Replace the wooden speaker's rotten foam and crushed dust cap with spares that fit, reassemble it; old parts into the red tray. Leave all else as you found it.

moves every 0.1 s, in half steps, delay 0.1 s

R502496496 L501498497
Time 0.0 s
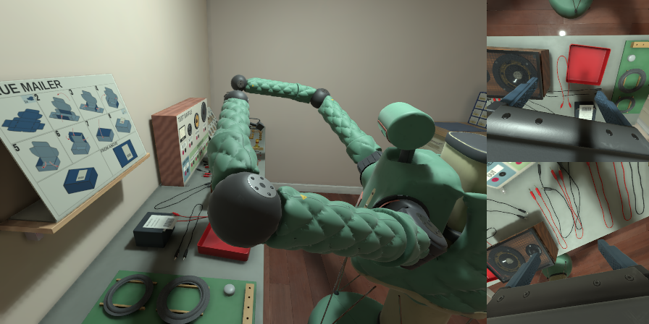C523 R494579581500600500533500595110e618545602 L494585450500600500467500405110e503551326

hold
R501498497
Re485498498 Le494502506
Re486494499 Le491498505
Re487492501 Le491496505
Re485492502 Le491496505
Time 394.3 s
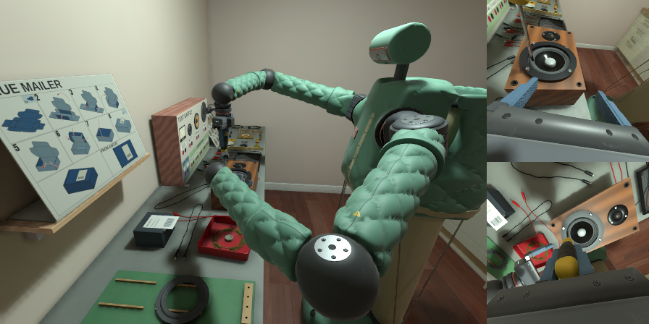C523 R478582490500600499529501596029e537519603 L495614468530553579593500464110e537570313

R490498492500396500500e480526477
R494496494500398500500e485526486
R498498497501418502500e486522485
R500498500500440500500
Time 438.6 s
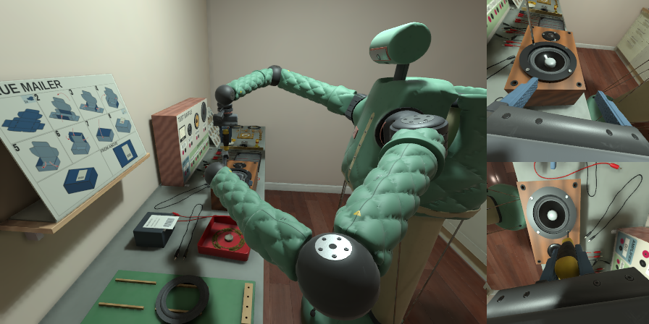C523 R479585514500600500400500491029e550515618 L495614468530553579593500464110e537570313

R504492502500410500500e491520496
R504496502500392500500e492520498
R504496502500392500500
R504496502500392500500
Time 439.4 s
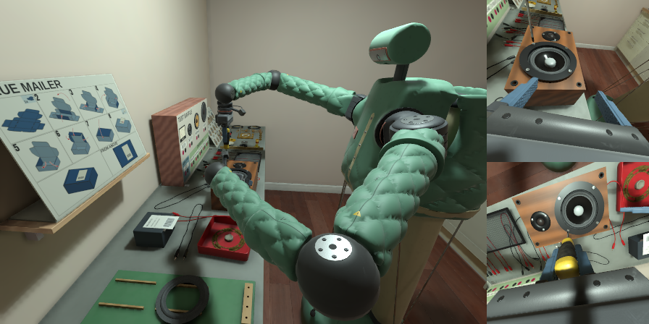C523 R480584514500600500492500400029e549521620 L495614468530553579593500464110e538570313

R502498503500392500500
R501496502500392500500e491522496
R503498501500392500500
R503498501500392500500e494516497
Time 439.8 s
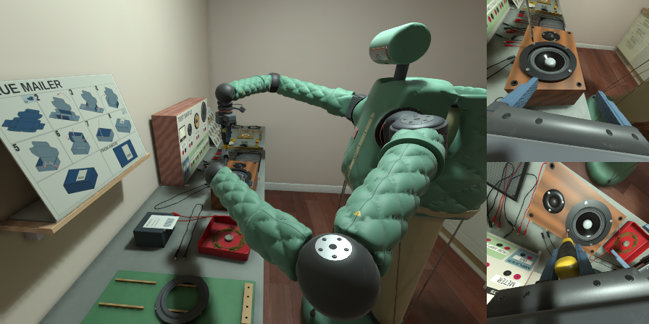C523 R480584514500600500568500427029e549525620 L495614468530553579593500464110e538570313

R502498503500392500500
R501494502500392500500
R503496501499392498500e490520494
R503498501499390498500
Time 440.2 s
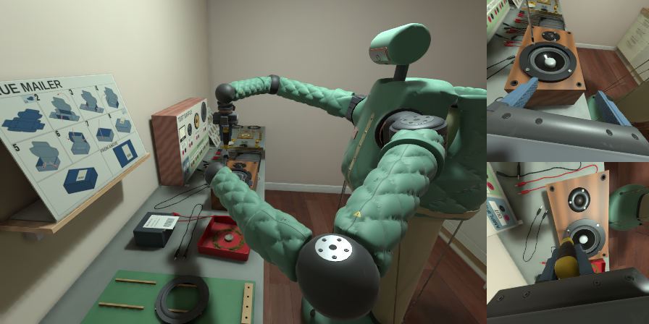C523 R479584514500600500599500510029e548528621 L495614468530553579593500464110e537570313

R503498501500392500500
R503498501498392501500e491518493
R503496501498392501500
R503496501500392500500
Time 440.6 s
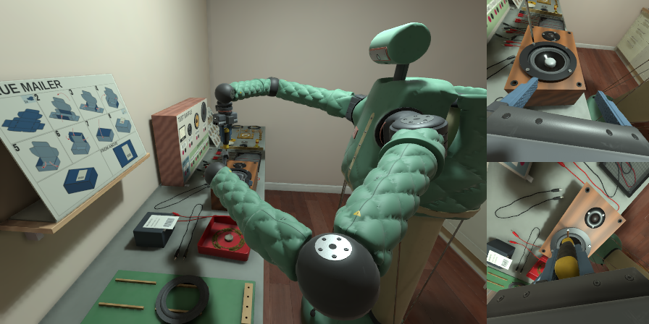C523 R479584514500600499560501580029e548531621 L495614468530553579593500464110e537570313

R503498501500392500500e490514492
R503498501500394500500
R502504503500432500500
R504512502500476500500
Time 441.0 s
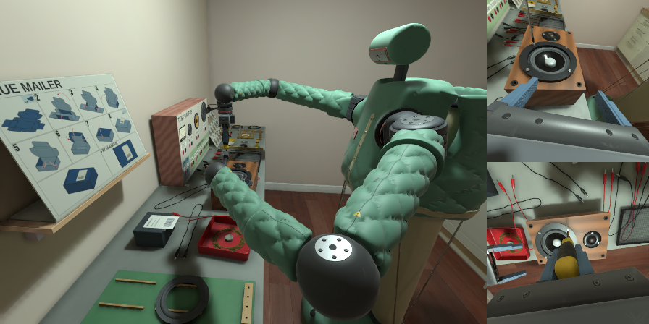C523 R479585514501600500487501599029e547534621 L495614468530553579593500464110e537570313

R503508501500496500500
R503502501500504500500
R503502501500542500500
R504502502500586500500
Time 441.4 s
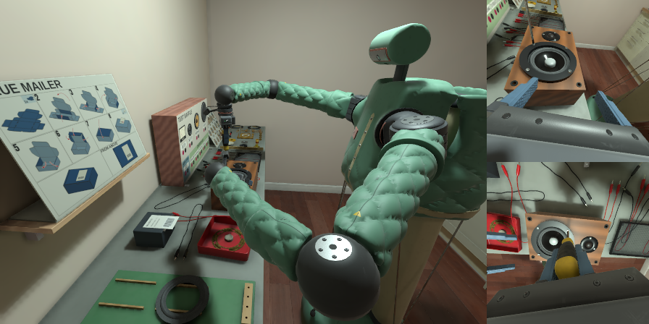C523 R479586514500600500488500599029e547534620 L495614468530553579593500464110e537570313

R504502502498606501500e497494495
R502502503498610501500
R504502502500610500500
R503502501500612500500
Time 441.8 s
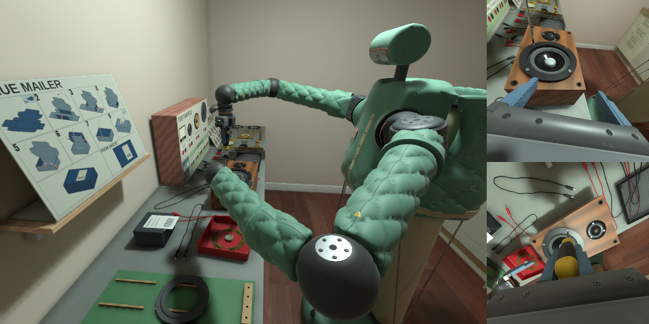C523 R479586514500600500561500579029e548532621 L495614468530553579593500464110e537570313

R503502501500606500500e494496494
R504502502498608501500
R504502502498606501500e498492497
R504502502498606501500
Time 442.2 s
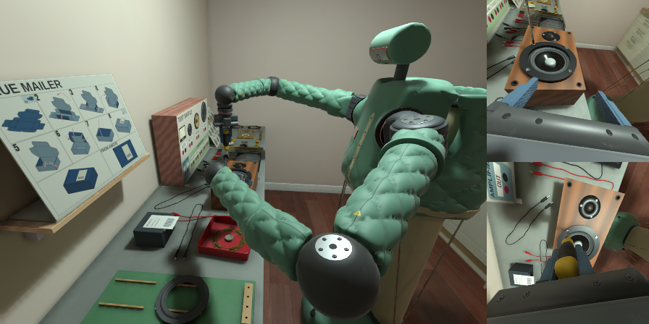C523 R480586514500600500599500511029e548529621 L495614468530553579593500464110e537570313

R503502501500608500500
R503502501500608500500
R503502501500606500500e492496491
R504502502498608501500
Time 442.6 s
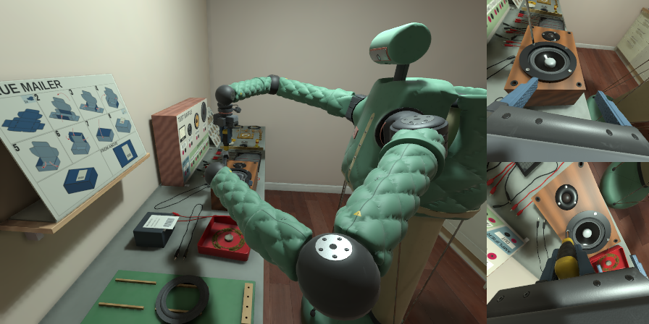C523 R480586514500600500576501436029e548526620 L495614468530553579593500464110e537570313

R504502502498610501500e496492493
R503502501500612500500
R503502501500612500500
R503502501500612500500e495490491
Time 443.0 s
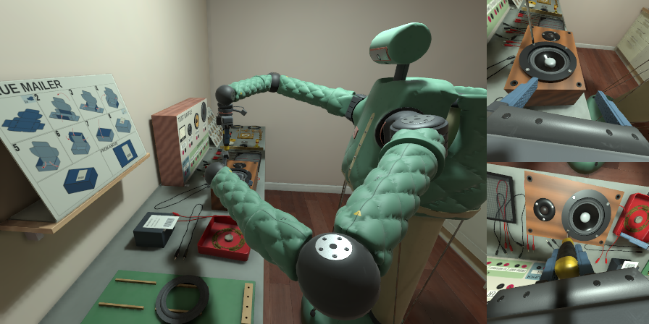C523 R480586514500600501505501400029e549523620 L495614468530553579593500464110e537570313

R503502501500614500500
R503502501500610500500
R501502502500612500500
R502502503500614500500e495488491
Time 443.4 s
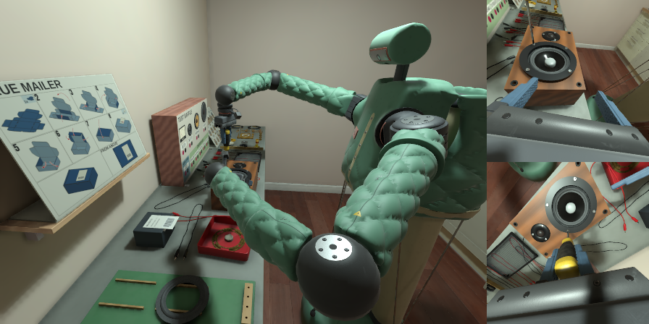C523 R480586514500600501429501429029e549520619 L495614468530553579593500464110e537570313

R504502502500614500500
R504498502500586500500
R503490501500534500500
R504484502500480500500
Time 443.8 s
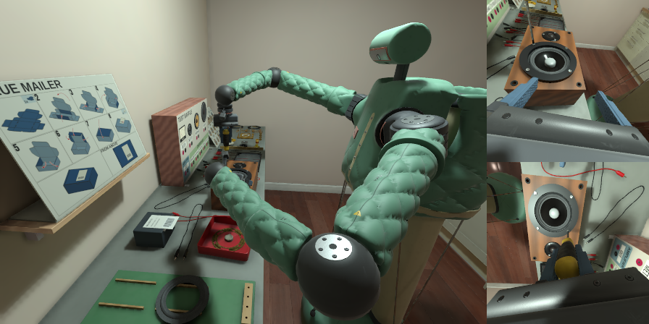C523 R480586514500600501401500488029e549517618 L495614468530553579593500464110e537570313

R504486502500430500500e492510495
R504494502500400500500e491518496
R504496502500396500500
R502498503500392500500
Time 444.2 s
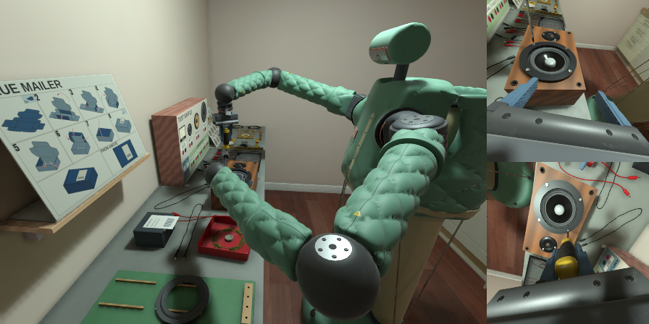C523 R480584514500600501421501439029e549519619 L495614468530553579593500464110e538570313

R501498502498394501500e492524498
R503496501498390501500
R504496502500392500500
R504498502500390500500e491522496
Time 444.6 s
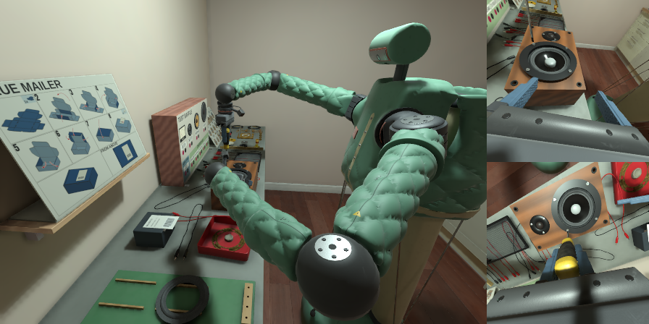C523 R480584514499600500490500400029e549523620 L495614468530553579593500464110e537570313

R502498503500392500500
R502498503500392500500
R503498501500394500500e490522494
R503496501500390500500
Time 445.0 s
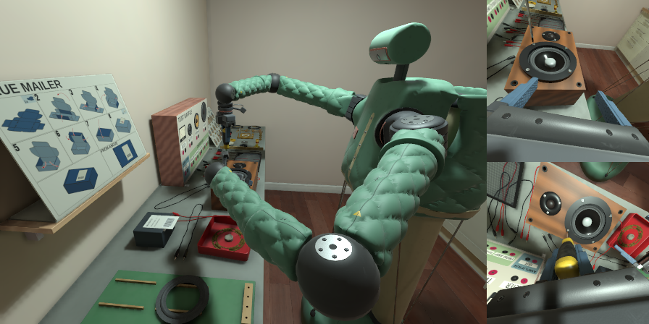C523 R480585514499600500558501419029e549526620 L495614468530553579593500464110e538570313

R503496501500390500500
R501498502500392500500e492516495
R501498502500392500500
R501496502500390500500
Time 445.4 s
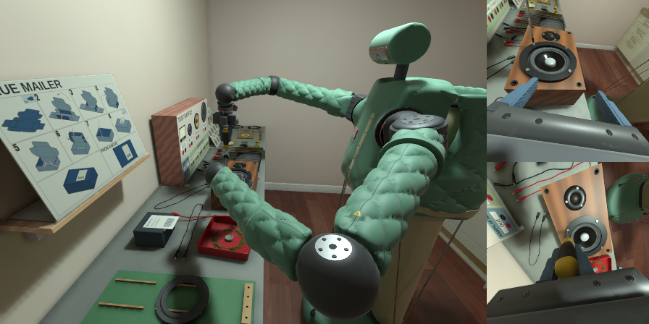C523 R479585514499600500600501498029e548529621 L495614468530553579593500464110e537570313

R504498502499392498500
R503496501499394498500e492514495
R503498501500392500500
R503496501500392500500
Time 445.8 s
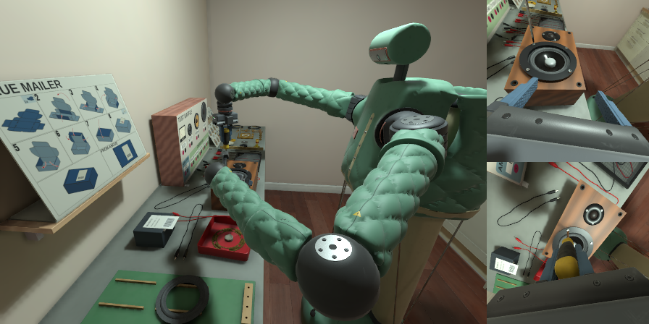C523 R479584514500600499570500572029e548532621 L495614468530553579593500464110e537570313

R503498501500390500500e492516495
R503496501500392500500
R503496501500408500500
R503498501500450500500
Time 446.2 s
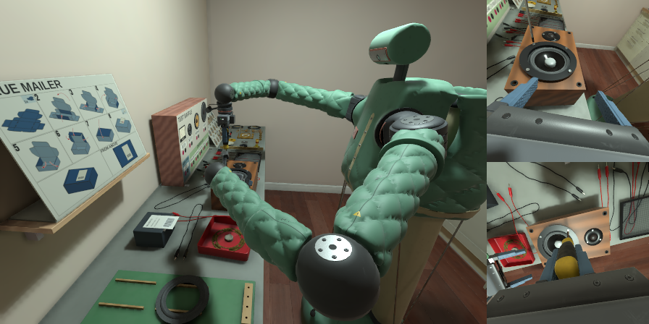C523 R479584514501600500495500600029e547534620 L495614468530553579593500464110e538570313

R504498502500486500500
hold
hold
hold
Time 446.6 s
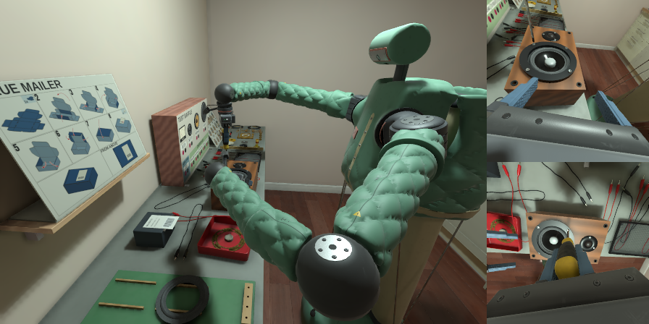C523 R479585514501600500482500598029e547535620 L495614468530553579593500464110e537570313

R503506501
R501514502498500501500
R501510502
R503502501498506501500
R503502501500546500500
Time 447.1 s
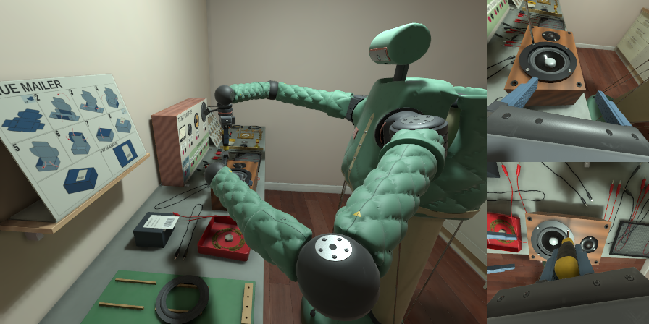C523 R479586514500600500483500599029e547536621 L495614468530553579593500464110e537570313

R501502502499588498500e493498492
R501502502497606499500
R504502502498608501500
R504502502498606501500e497496495
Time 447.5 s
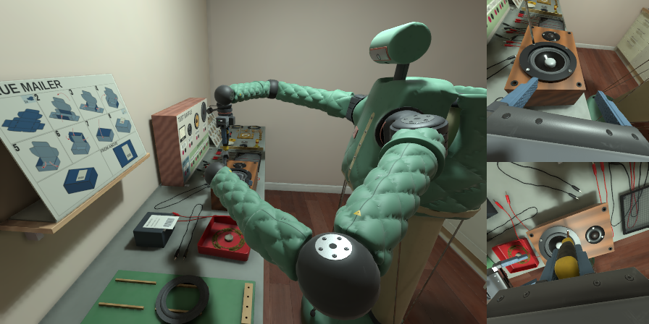C523 R479586514500600500544500590029e547534621 L495614468530553579593500464110e537570313

R504502502498608501500
R503502501500606500500
R503502501500608500500
R503502501498608501500e497492495
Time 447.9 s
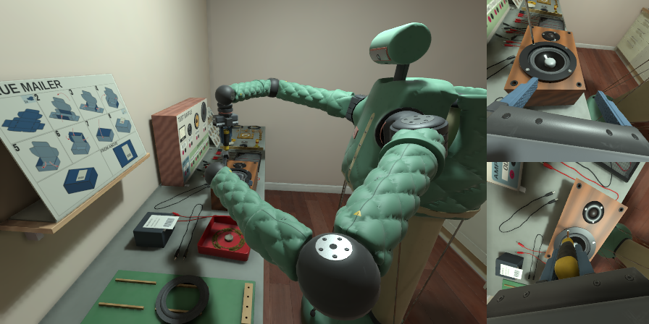C523 R479586514500600500592500540029e548532621 L495614468530553579593500464110e537570313

R504502502498606501500
R504502500498602501500
R503502501498574501500
R503502501500548500500
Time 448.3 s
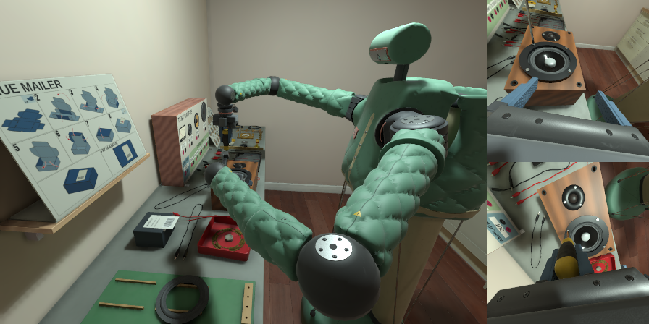C523 R480586514500600500593500463029e548529621 L495614468530553579593500464110e537570313

R503502501498538501500
R503502501498536501500
R503502501498536501500
R503502501498536501500e493500492
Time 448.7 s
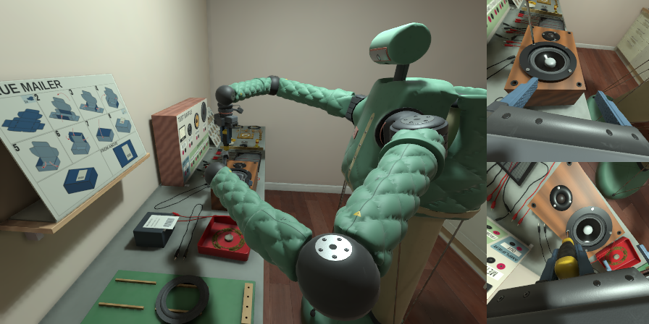C523 R480586514499600500574501433029e548528621 L495614468530553579593500464110e537570313

R503502501498554501500
R503502501500584500500
R503502501500602500500e492496491
R501502502498610501500
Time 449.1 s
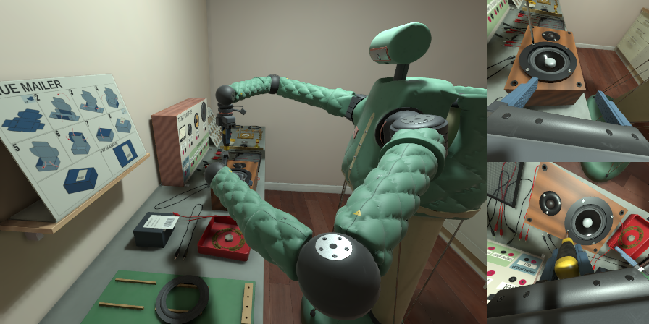C523 R480586514499600501542501409029e548527620 L495614468530553579593500464110e537570313

R501502502498610501500e495492491
R503502501498612501500
R503502501500610500500
R503502501500610500500e495490491
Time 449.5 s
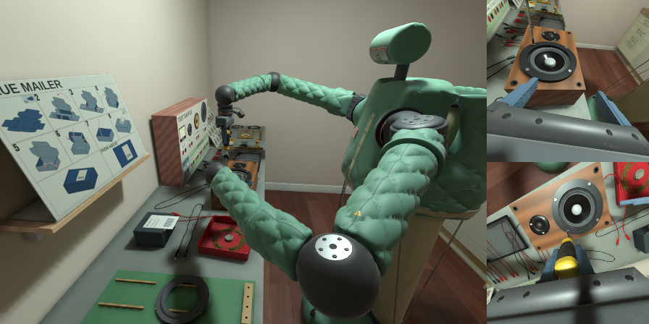C523 R480586514500600501452500412029e548523619 L495614468530553579593500464110e537570313

R501502502498614501500
R503502501498614501500
R501500502500602500500
R501492502500558500500
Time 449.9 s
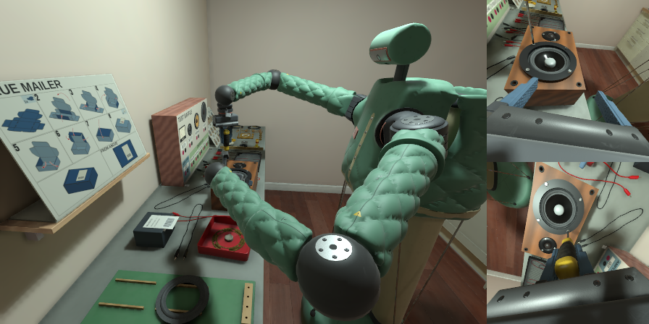C523 R480586514500600501406500467029e549520619 L495614468530553579593500464110e537570313

R504486502498500501500
R504486502498448501500e492508495
R504492502500410500500e491514496
R504494502500396500500e490520494
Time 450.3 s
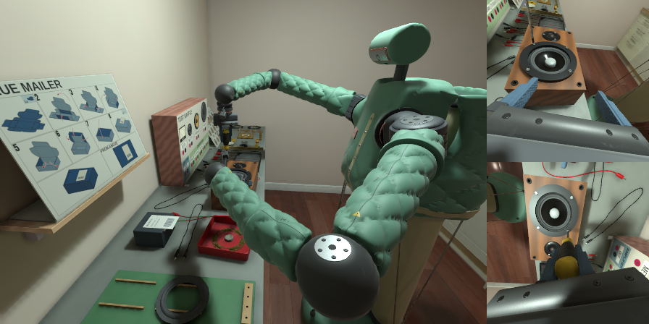C523 R479585514500600500407500464029e549520619 L495614468530553579593500464110e538570313

R504496502500394500500
R504498502500392500500
R504498502500392500500e491520496
R501496502498390501500
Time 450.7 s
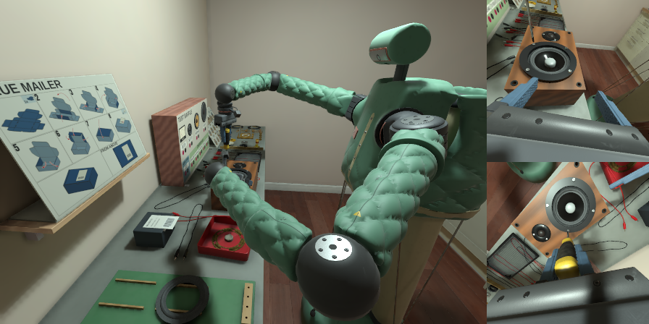C523 R480585514500600501462501408029e549523620 L495614468530553579593500464110e537570313

R501496502498390501500
R504498502500390500500e490524494
R504498502500394500500
R503498501500392500500e494514497
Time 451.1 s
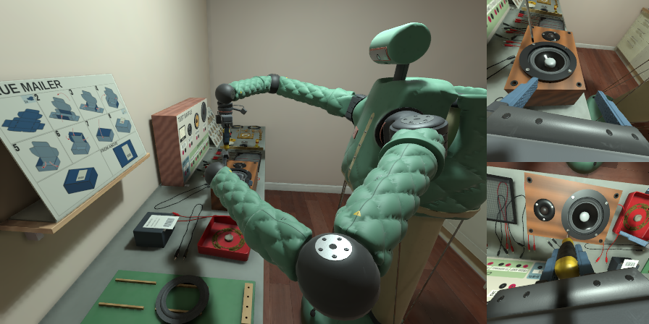C523 R480585514500600500543500410029e548527620 L495614468530553579593500464110e538570313

R501498502500392500500
R501496502500392500500
R501496502498390501500
R502498503498392501500e492518495
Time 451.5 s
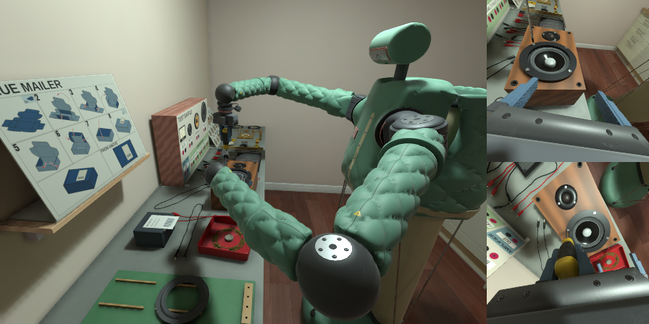C523 R479585514500600500592500460029e548529621 L495614468530553579593500464110e538570313

R504498502500392500500
R503496501500390500500
R503498501500392500500e490516492
R503498501500394500500
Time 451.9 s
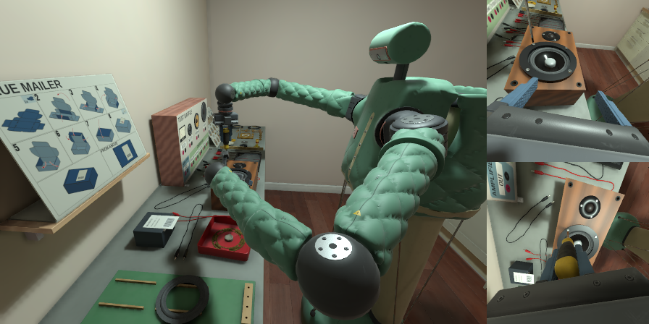C523 R479585514500600499587501549029e548532621 L495614468530553579593500464110e538570313

R503496501500390500500
R503496501500390500500
R503498501500390500500e490514492
R503498501500396500500
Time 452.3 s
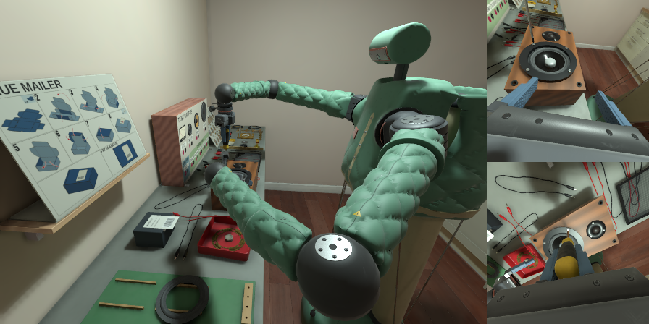C523 R479585514500600499523501597029e547535621 L495614468530553579593500464110e537570313

R503502501500432500500
R503512501500474500500
R502510503
R503504501500506500500
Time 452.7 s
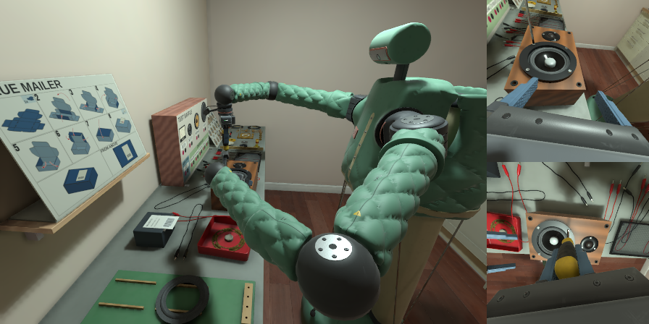C523 R479586514500600500482500598029e547537621 L495614468530553579593500464110e538570313

R503502501500542500500
R504502502500586500500e498496497
R504502502498604501500
R504502502498608501500
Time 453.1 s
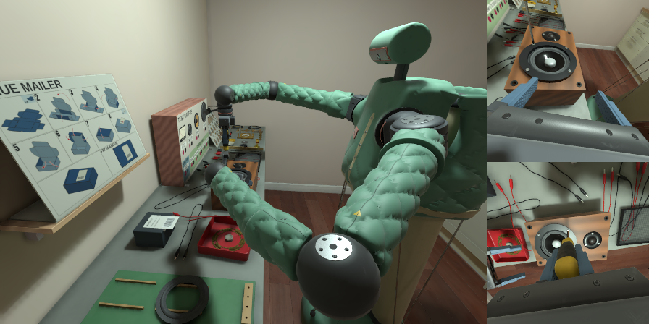C523 R479586514500600500524500597029e547535621 L495615468530553579593500464110e537571313

R504502502500606500500
R504502502498606501500e494498494
R503502501498608501500
R503502501498606501500e493498492
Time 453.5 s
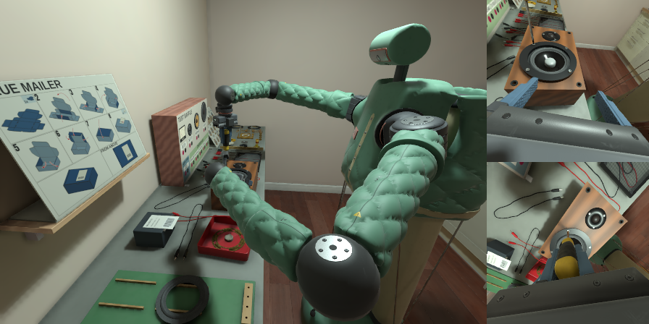C523 R479586514500600500581500559029e548534621 L495614468530553579593500464110e537570313

R503502501500606500500
R503502501498608501500e497494495
R504502502498608501500
R504502502498606501500
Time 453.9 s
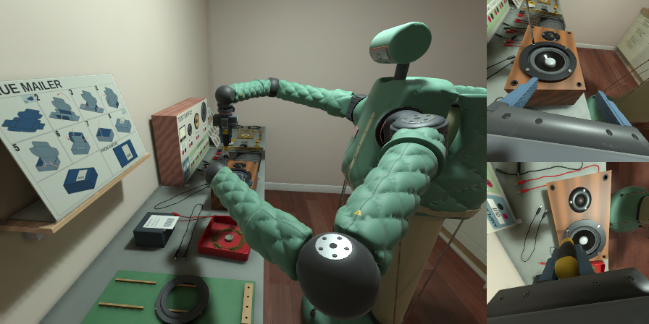C523 R479586514500600500598500482029e548531621 L495614468530553579593500464110e537570313

R503502501498606501500e493498492
R503502501498606501500
R503502501498608501500e497492495
R503502501498606501500
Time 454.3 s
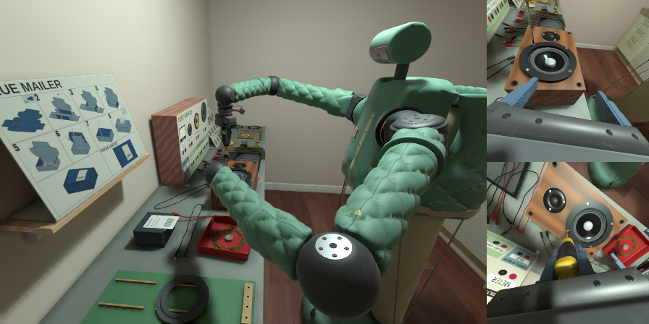C523 R480587514500600500547501412029e548528620 L495614468530553579593500464110e537570313

R503502501500608500500
R503502501500594500500
R503502501498566501500
R504502502498544501500e493502492
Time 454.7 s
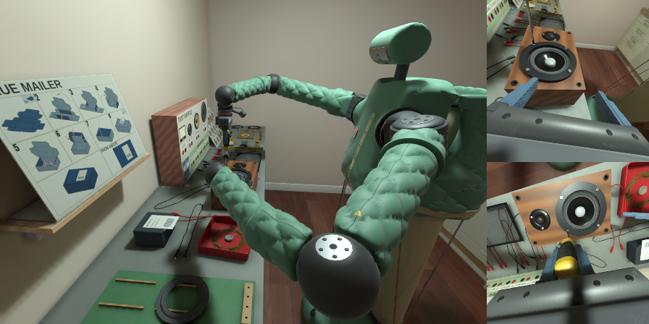C523 R480587514500600501482501402029e548526620 L495614468530553579593500464110e537570313

R502502503498538501500
R501502502498538501500
R503502501500536500500
R503502501500542500500
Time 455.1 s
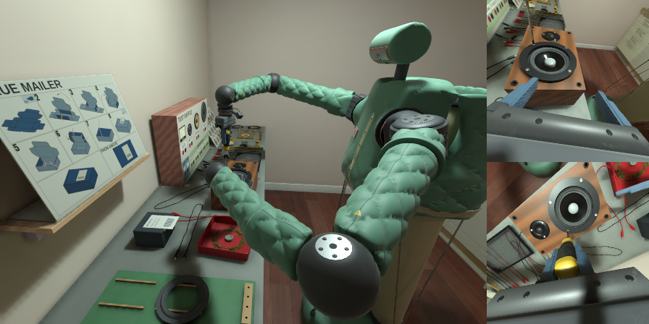C523 R480587514500600501450501414029e548525619 L495614468530553579593500464110e537570313

R504502502498572501500e496494493
R504502502498598501500
R503502501500608500500
R501502502500608500500
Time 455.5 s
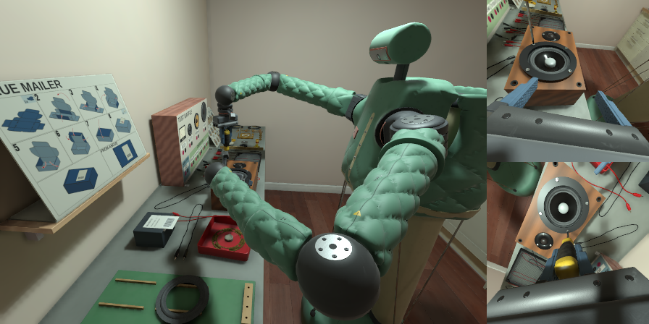C523 R480587514500600501410500456029e548522619 L495614468530553579593500464110e537570313

R501502502500568500500
R502502503498528501500
R504502502498506501500
hold
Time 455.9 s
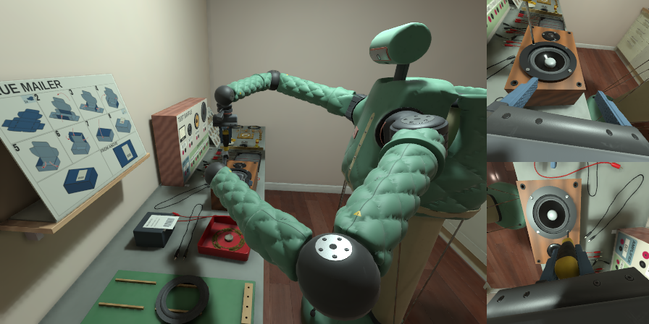C523 R479587514501600501400501496029e549521619 L495614468530553579593500464110e537570313

R503500501
R503494501500492500500e494500494
R504486502500480500500e493500492
R504484502498446501500e496506498
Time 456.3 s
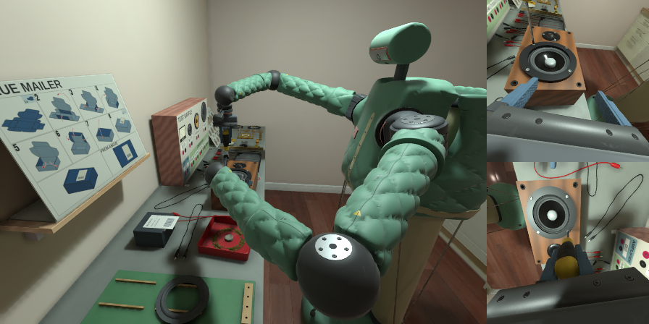C523 R479587514500600501400501494029e548521619 L495614468530553579593500464110e537570313

R504490502498412501500
R504496502500396500500
R504498502500390500500
R502498503500392500500e491522496
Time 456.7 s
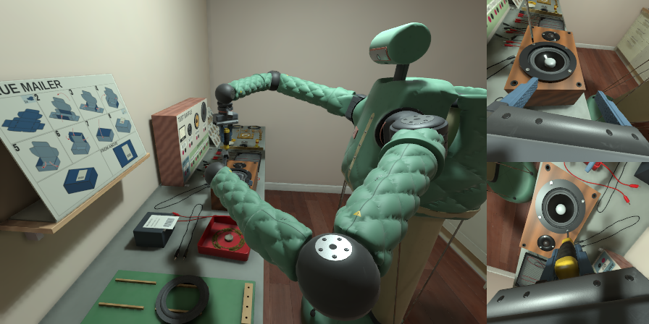C523 R480585514500600500420500440029e549522620 L495614468530553579593500464110e537570313

R502498503500392500500
R504498502500390500500
R504496502500390500500e494518497
R501496502500392500500
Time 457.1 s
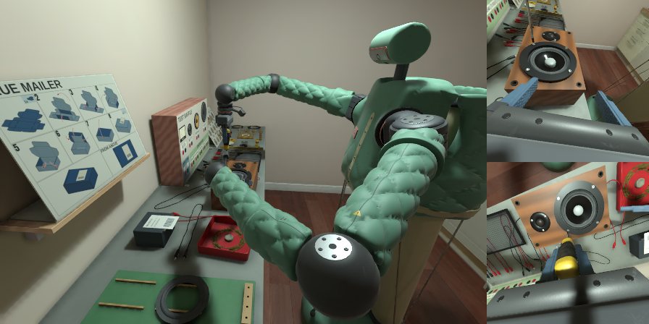C523 R480585514500600500500500400029e548527620 L495614468530553579593500464110e538570313

R503496501500390500500
R503498501498392501500e494518497
R502498503498394501500
R502498503500392500500
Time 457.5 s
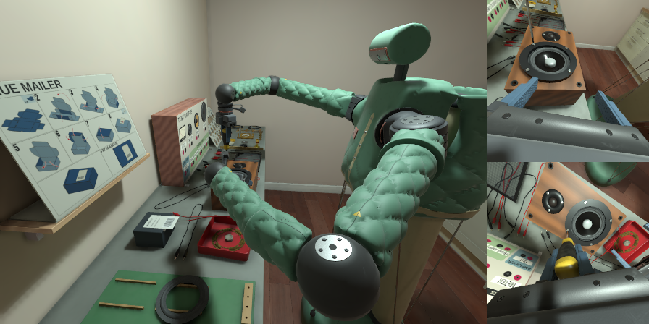C523 R480585514499600500573500432029e548529621 L495614468530553579593500464110e537570313

R503498501500390500500
R503496501500390500500e491514493
R501496502500390500500
R501496502500392500500
